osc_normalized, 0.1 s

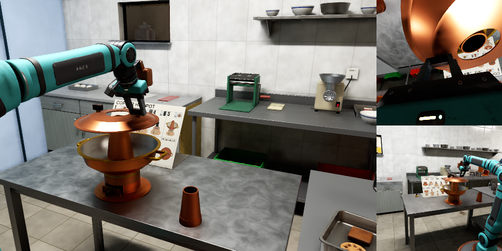R 565 209 331, 35 17 -92, -44 90 0, 40. Camera 14 -687 591, 64 72 -29, 75 -66 0

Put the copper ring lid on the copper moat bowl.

[0.001, -0.002, -0.073, 0.000, 0.000, 0.000, 0.99]
